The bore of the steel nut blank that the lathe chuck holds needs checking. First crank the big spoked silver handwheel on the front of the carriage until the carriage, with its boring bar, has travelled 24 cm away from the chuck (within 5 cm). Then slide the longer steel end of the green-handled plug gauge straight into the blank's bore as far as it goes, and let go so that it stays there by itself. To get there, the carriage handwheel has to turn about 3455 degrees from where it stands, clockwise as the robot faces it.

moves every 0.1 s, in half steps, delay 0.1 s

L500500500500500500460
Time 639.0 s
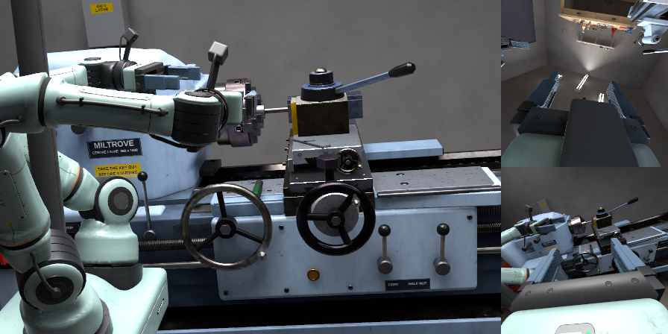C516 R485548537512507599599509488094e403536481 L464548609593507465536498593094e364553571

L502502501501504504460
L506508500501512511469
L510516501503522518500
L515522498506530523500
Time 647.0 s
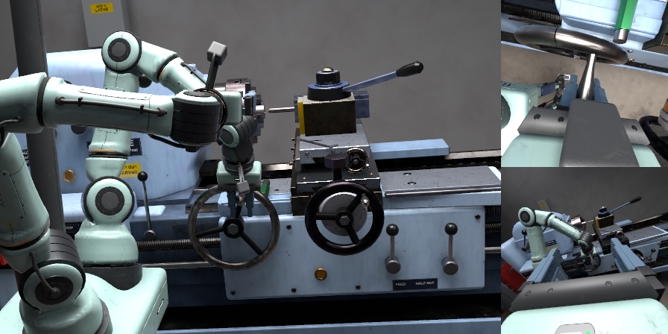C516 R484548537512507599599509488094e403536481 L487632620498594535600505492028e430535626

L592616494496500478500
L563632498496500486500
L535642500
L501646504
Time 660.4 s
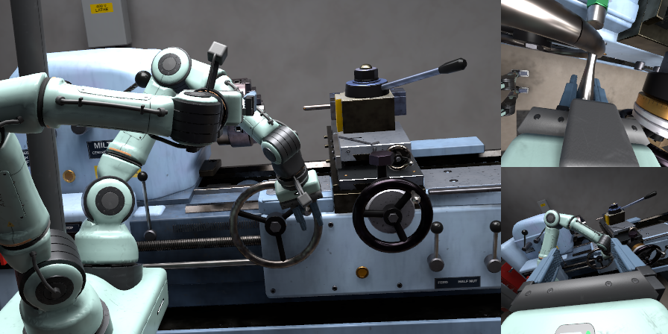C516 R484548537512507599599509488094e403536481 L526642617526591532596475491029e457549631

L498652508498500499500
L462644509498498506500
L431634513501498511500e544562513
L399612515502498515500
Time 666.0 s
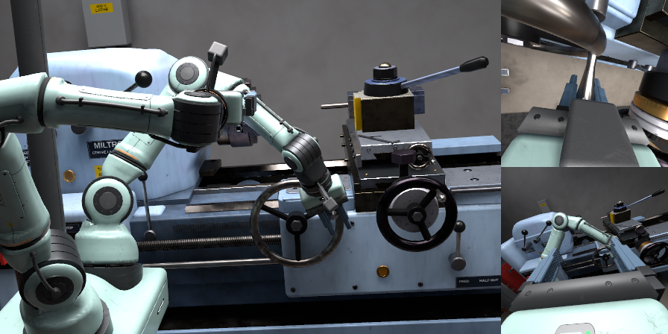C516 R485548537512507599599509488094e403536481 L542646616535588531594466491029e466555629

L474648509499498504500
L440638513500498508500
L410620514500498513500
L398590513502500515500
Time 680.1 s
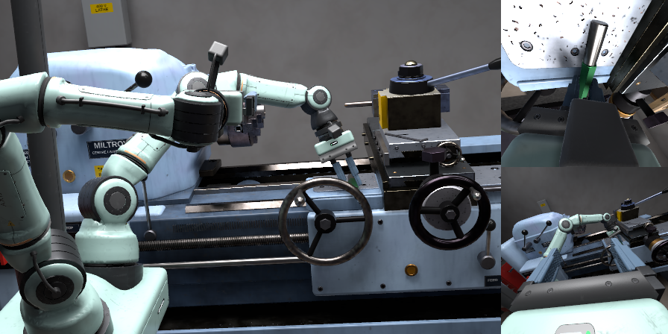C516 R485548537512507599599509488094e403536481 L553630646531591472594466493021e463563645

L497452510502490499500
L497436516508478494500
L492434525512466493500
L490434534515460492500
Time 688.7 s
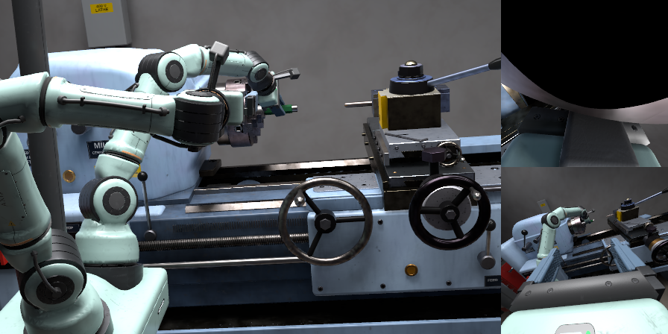C516 R485548537512507599599509488094e403536481 L515596737529566570506426567021e445548643

hold
L499496498
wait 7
L499498498500500500535
hold
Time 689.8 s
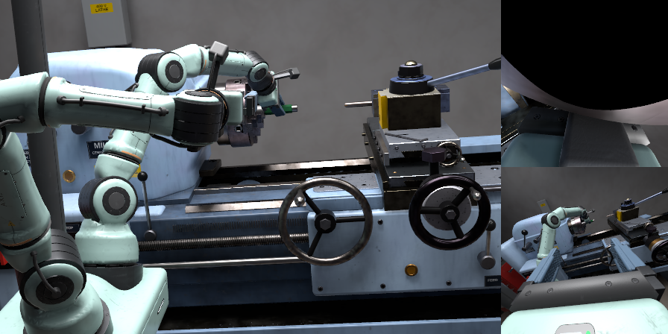C516 R485548537512507599599509488094e403536481 L515596737529566570506426567021e445548643

hold
L500504500
L500502500
L499490489
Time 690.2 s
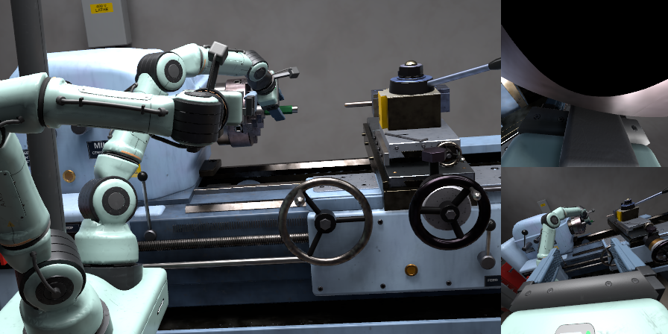C516 R485548537512507599599509488094e403536481 L515595736529566570506426567056e445548643

L497474476
L496452457
L497436441
L498424430
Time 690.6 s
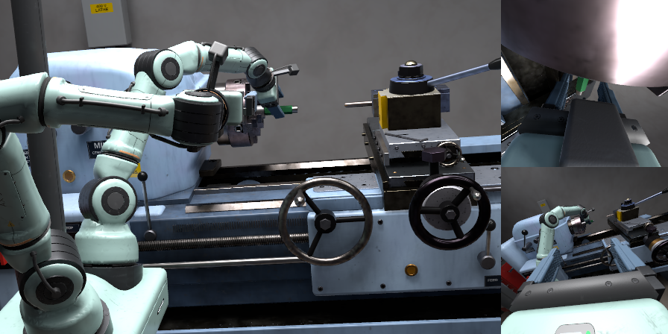C516 R485548537512507599599509488094e403536481 L515592733529566570506426567056e443546641

L499420429
L499424433
L501432442
L502444452
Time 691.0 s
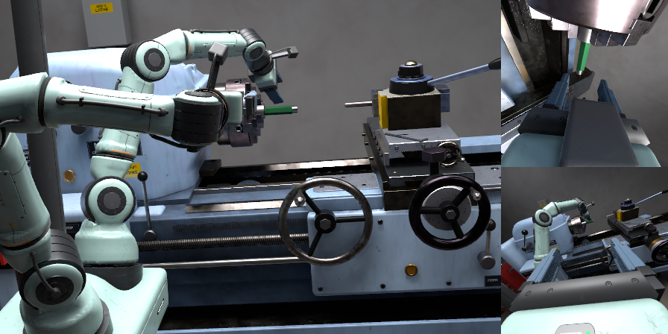C516 R485548537512507599599509488094e403536481 L514578721529566570506426567056e437540635

L501454463
L501470475
hold
hold
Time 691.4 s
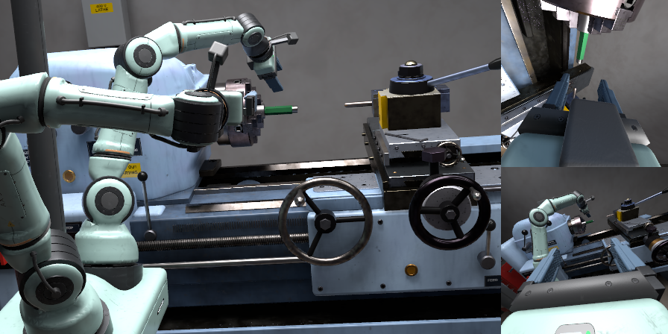C516 R485548537512507599599509488094e403536481 L514570714529566570506426567056e434538633

hold
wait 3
L502500499
L502498499
hold
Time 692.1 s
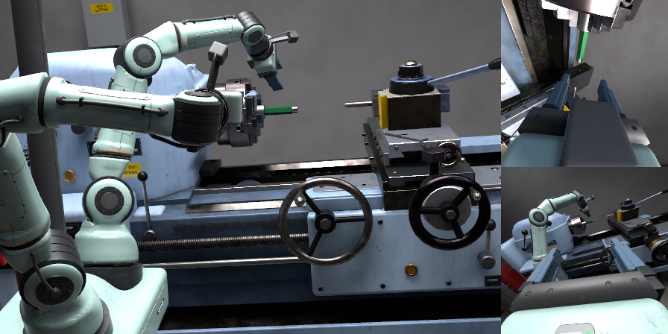C516 R485548537512507599599509488094e403536481 L515569713529566570506426567056e434538633

hold
hold
hold
hold
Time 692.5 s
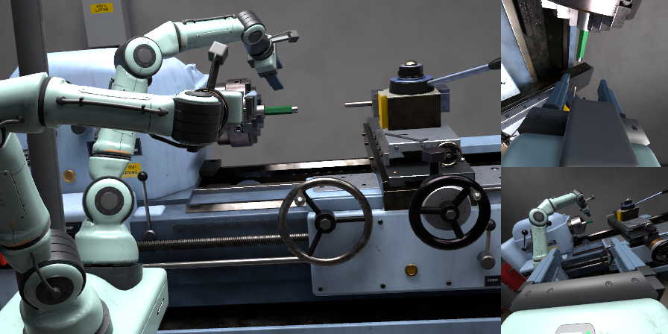C516 R485548537512507599599509488094e403536481 L515569713529566570506426567056e434539633

hold
hold
hold
hold
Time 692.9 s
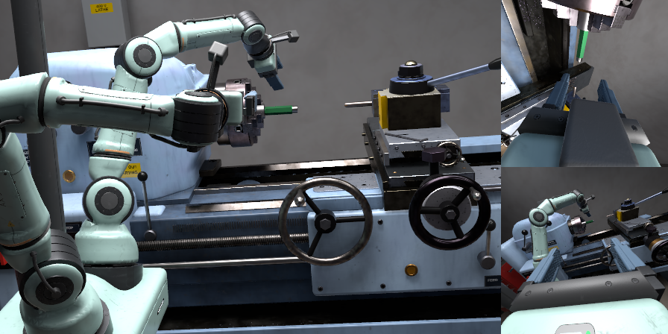C516 R485548537512507599599509488094e403536481 L515569713529566570506426567056e434539633

done
